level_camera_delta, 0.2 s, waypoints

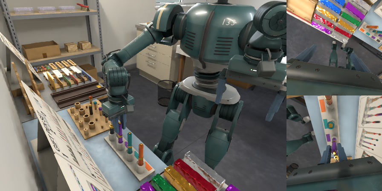R -78 454 532, 0 100 0, -71 0 -70, 21. L 260 254 387, 0 100 0, -80 0 60, 110. Base. Camera 1355, 1 51 86, 100 -2 0

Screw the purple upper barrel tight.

R500500500500499500509 L500500500 B500500500
